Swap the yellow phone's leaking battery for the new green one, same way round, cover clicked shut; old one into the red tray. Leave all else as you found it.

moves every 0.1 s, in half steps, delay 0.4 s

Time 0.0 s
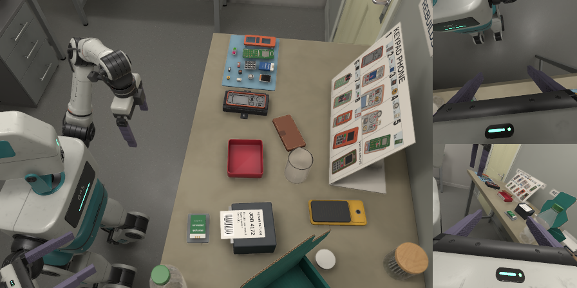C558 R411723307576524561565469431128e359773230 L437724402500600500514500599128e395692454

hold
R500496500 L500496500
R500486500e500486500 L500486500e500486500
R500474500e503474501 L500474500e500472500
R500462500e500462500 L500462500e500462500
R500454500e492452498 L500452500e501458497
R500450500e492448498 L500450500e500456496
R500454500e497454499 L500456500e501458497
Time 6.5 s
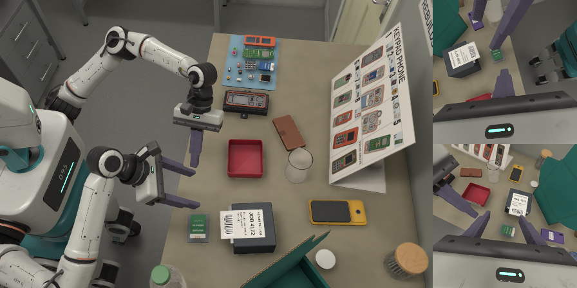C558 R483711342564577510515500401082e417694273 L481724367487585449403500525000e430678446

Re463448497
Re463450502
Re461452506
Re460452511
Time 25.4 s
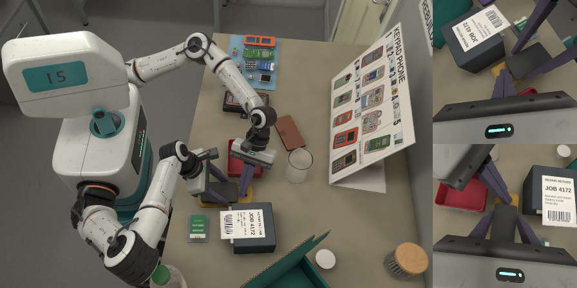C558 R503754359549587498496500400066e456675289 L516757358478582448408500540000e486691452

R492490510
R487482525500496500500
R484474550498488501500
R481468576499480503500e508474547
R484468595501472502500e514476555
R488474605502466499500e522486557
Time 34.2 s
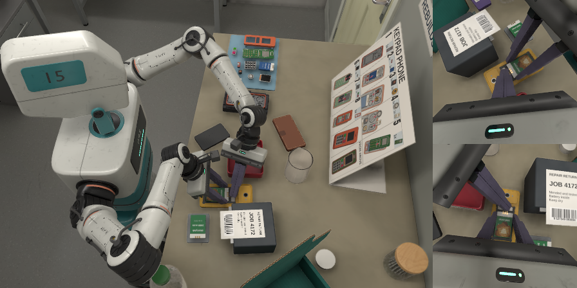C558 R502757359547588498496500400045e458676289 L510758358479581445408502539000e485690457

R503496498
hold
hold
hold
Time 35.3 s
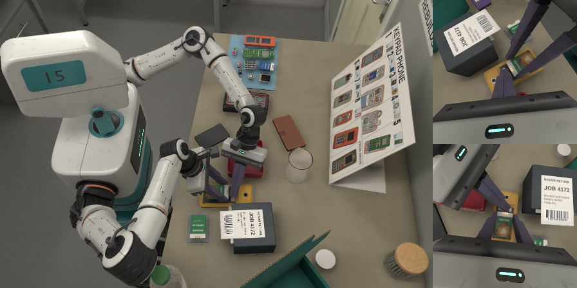C558 R502753359547588498496500400045e456675289 L510758358479581445408502539000e485690457

hold
R505502497 L497536499
R503500498 L497520499
R502496499 L501488502
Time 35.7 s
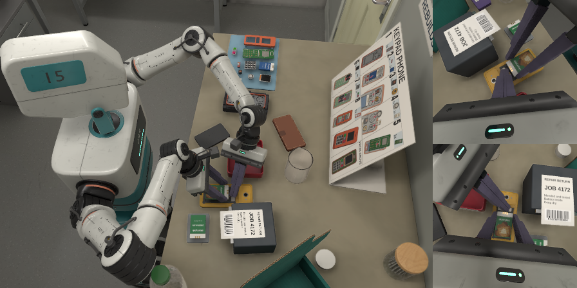C558 R502753359547588498496500400045e455675289 L510758358479581445408502539000e485689457

R497492499 L504452507
R494486502 L514420519502498499500
R495484503 L525414536502496499500
R500480507 L538428552500492500500e483474525
R505476511 L548446564500488500500
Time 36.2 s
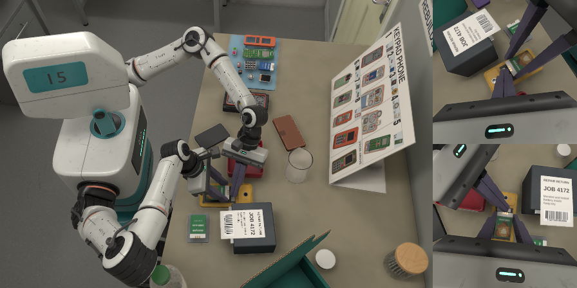C558 R502753359546589498496500400045e455675289 L510756358478582448408500540000e485688456

R511474529498502501500 L555458572502484499500
R519474549500506500500 L555466576503482501500
R530482566500512500500 L557470580503480501500
R540496574500514500500e536480591 L557470580502480499500
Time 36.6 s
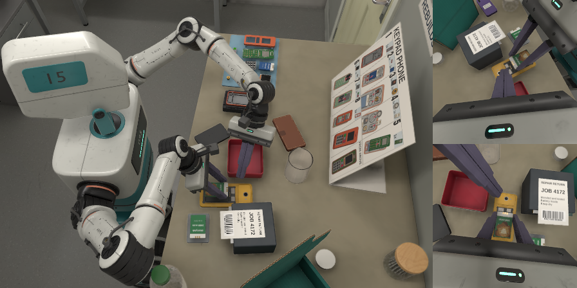C558 R502749359547588498496500400045e454674289 L515740366480583448407500537000e481682459

R554506567502516499500e538492590 L556470578502482499500
R566512555502516499500e537506578 L555472579503482501500
R568514544502514499500 L553480573503484501500
R561512540502510499500 L547486567502488499500
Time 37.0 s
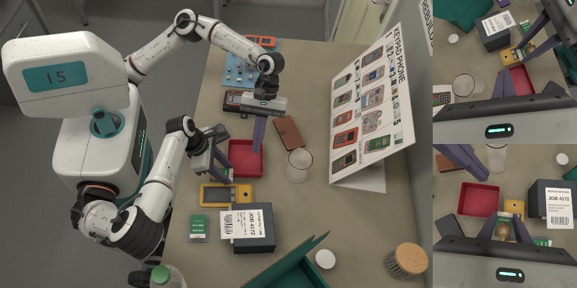C558 R506744369546589495491499400045e458669300 L527732382487583446403500524000e479681467

R544506532 L535492551502494499500
R526502522501502497500 L523498533502498499500
R514504510 L511500514
R505508504
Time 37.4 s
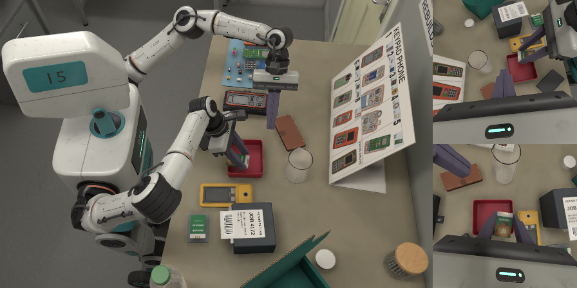C558 R519745382544589490479499402045e467670319 L539725400494584446401500510000e478682471

L500502500
hold
hold
hold
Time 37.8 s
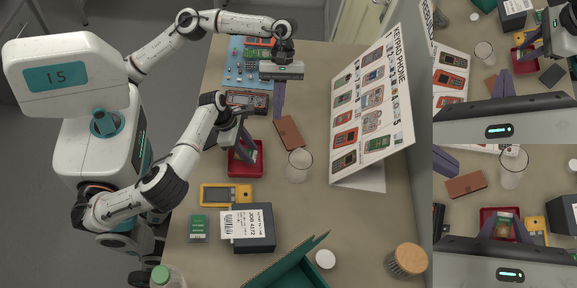C558 R526747388545589489476500403045e470672326 L545724408497584446400501507000e479684472

hold
hold
R496498500
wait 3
R499518503
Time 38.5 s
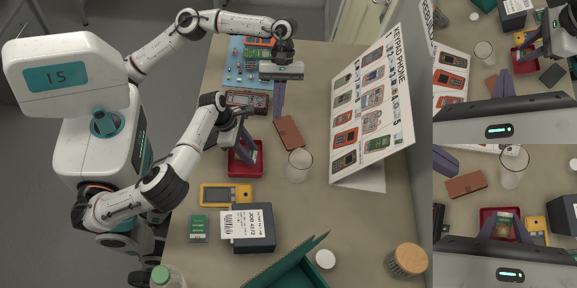C558 R525747388545589489477500403045e470672326 L545724408497585447400501507000e479684472

R499536506
R499546506
R498546504
R498538501
R498526501
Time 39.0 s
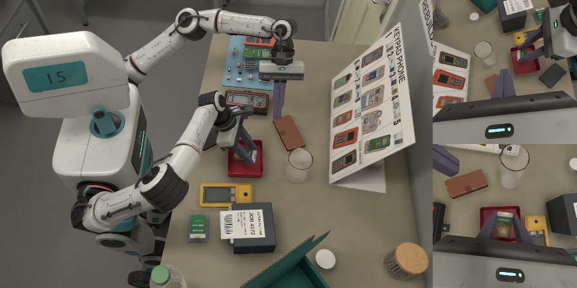C558 R525748388545589489477500403045e470672326 L545724408497585447400501507000e479684472

R500512500
R500506500
hold
hold
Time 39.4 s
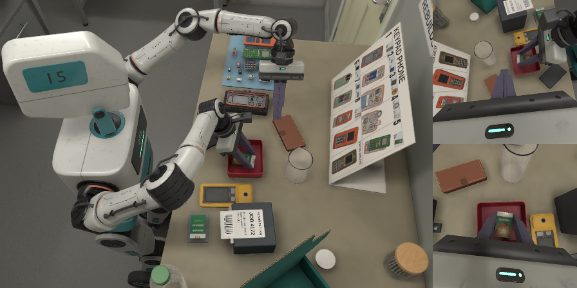C558 R525758389545589489477500403045e473675328 L545724408497585447400501507000e479684472

R500500500
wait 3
R502500499500500500512
hold
hold
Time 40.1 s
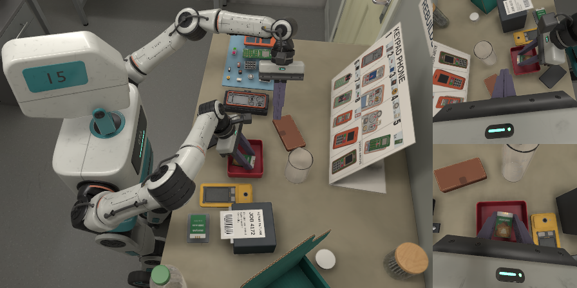C558 R525759389545589489477500403045e473676328 L545724408497584447400501507000e479684472

R500500500
hold
hold
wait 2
R500486500
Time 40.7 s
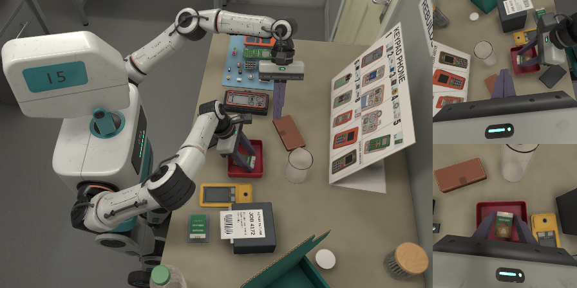C558 R525759389545589489477500403057e473676328 L545724408497585447400501507000e479684472

R497470499500502500504
R486448490
R474436478500506500500
R457444466501518502500
R444460460499530503500
R439474460499536503500
R442480464501538502500
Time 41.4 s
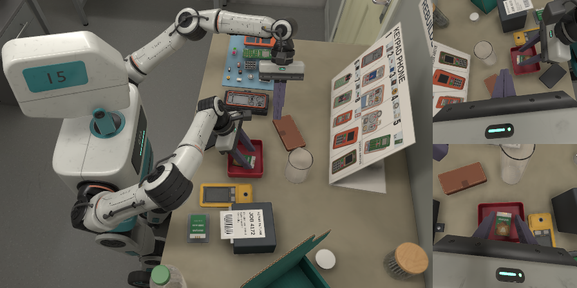C558 R524752388545589489476500403058e471673326 L545724408497584447400501507000e479684472

R448482462501536502500
R452484462499536503500
R458486460499538503500
R463488460499536503500e475482494
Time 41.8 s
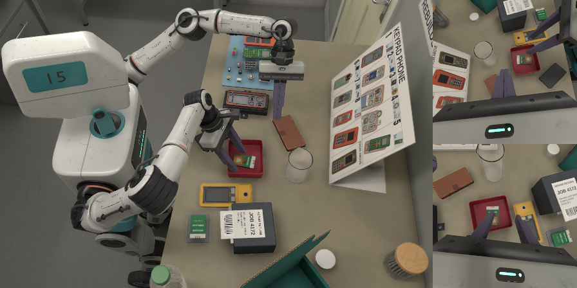C558 R512742380541589481457500410061e464667322 L545724408497584447400501507000e479684472

R466490458501536502500
R471490457500536500500
R474492455498536501500
R477492453501536502500
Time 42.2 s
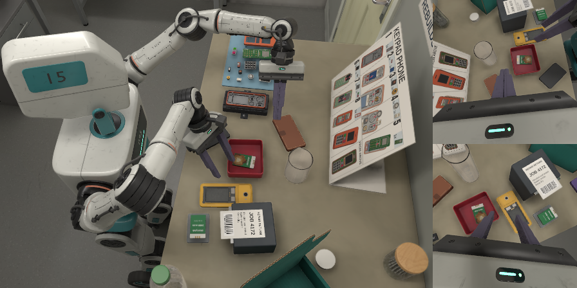C558 R503739372535589472437500423061e459663320 L545724408497584447400501507000e479684472

R481494448501536502500
R482496445501536502500
R483500442501536502500
R482506441500536500500
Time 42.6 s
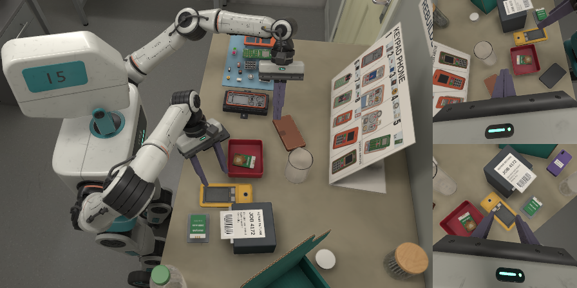C558 R496737363526590464418501443061e454660318 L545724408497584447400501507000e479684472

R478516438500536500500
R475530438501536502500
R472544440501528502500
R473552446500520500500
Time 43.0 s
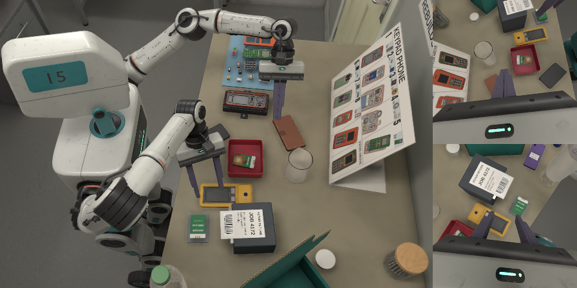C558 R491736350512591460404500471061e451660311 L545724408497584447400501507000e479684472

R479546463
R487532480500504500500
R493520493
R498512497
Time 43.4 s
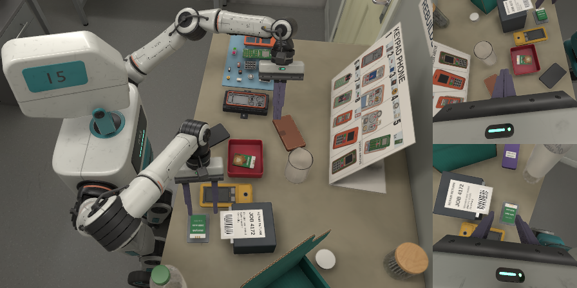C558 R485742336501591458400500496061e448662301 L545724408497584447400501507000e479684472

R500508500
hold
hold
R500500500
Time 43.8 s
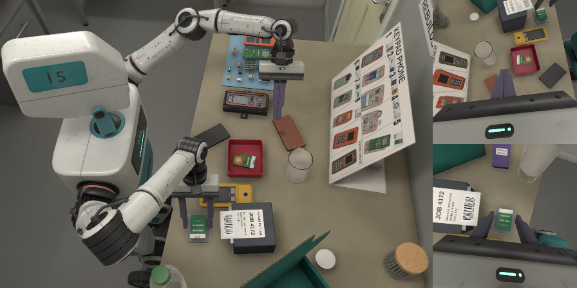C558 R482750331499591459400500502061e448664296 L545724408497584447400501507000e479684472

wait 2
R498514501
R498526501
R498530501
R498526501e508500509
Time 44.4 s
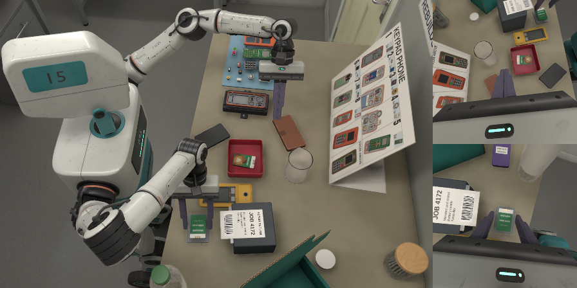C558 R482751331499591459400500501061e448664297 L545724408497585447400501507000e479684472

R500514500
R500504500
hold
R500500500500500500460
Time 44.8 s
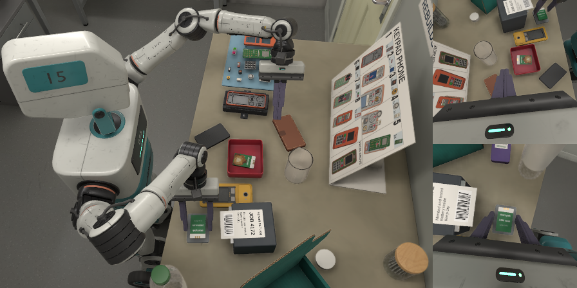C558 R482756331499591458400500501061e450665297 L545724408497585447400501507000e479684472

R500500500500500500460
R500500500500500500460
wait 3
R500500500500500500460
R500500500500500500490
R500500500500500500490
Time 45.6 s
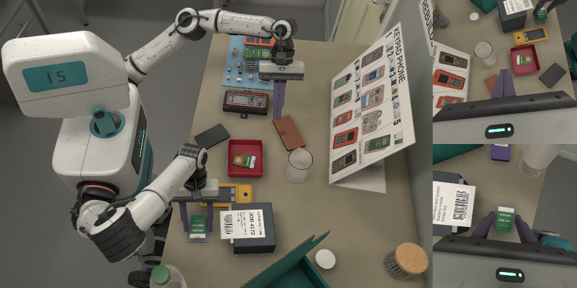C558 R482757331499591459400500501061e451665298 L545724408497584447400501507000e479684472

R500500500500500500490
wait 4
R499482503
R502464506500498500500
R507462515500486500500
R510470524498474501500
R510482527498466501500
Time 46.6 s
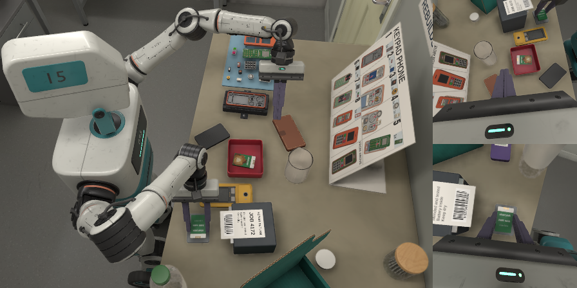C558 R482757331499591459400500501045e451665298 L545724408497584447400501507000e479684472

R509490525500464500500
R508496524502464499500
R510498524502462499500
R510500524500462500500
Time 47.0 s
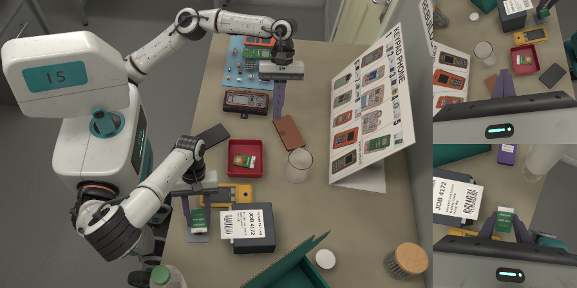C558 R483750334503591458400500491045e449663299 L545724408497585447400501507000e479684472

R509500522500462500500
R509500522500462500500
R509500522500464500500
R511500521500464500500
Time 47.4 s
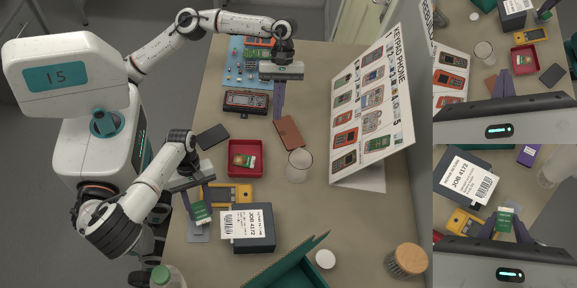C558 R485749339515591461407500463045e449663299 L545724408497585447400501507000e479684472

R513498520500462500500
R512500519500462500500e498508485
R512500519500462500500e498508485
R516498521502464499500e501512483
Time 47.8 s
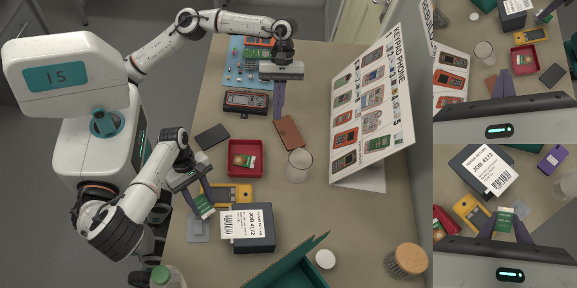C558 R487749344525591466419500441045e450664298 L545724408497585447400501507000e479684472

R516500521500464500500e503512482
R516500521500462500500
R518500522500462500500
R520500520500462500500
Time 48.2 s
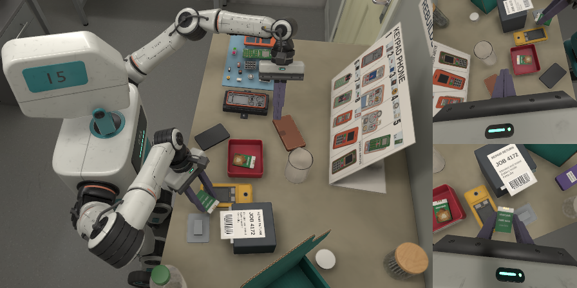C558 R490749349534591475442500418045e450666295 L545724408497584447400501507000e479684472

R520504520500464500500
R518508522502466499500
R518514522502470499500
R512524516500482500500
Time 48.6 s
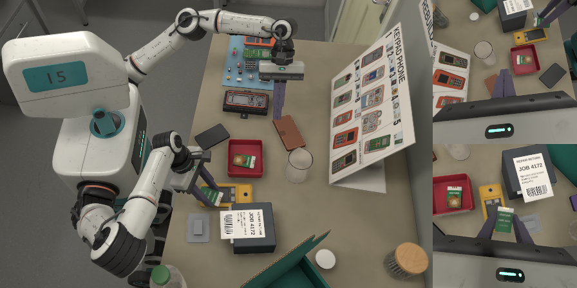C558 R493749353539591485465500406045e451670291 L545724408497584447400501507000e479684472

R508530509500492500500
R503524505500498500500
R500514500
R500508500
